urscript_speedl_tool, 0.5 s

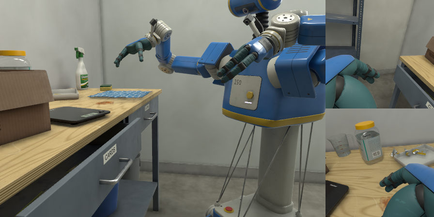R -142 0 1085, -19 67 -71, -93 11 36, 96, tips 15 -12 123, 21 106 124, 4 106 125. L 147 32 630, -76 64 13, 19 3 98, 96, tips 15 12 123, 21 -106 124, 4 -106 125. Base. Camera 327, 0 18 98, 100 1 0

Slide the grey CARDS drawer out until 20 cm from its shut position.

speedl(in_tool([-0.004, 0.004, -0.003, 0.00, 0.00, 0.00]), a=5) # right
rq_move(0) # right
set_thumb([0.000, 0.000, 0.000]) # right
set_index([0.000, 0.000, 0.000]) # right
set_middle([0.000, 0.000, 0.000]) # right
speedl(in_tool([0.004, 0.005, 0.001, 0.00, 0.00, 0.00]), a=5) # left
rq_move(0) # left
set_thumb([0.000, 0.000, 0.000]) # left
set_index([0.000, 0.000, 0.000]) # left
set_middle([0.000, 0.000, 0.000]) # left
set_base([0.002, 0.002, -0.010])
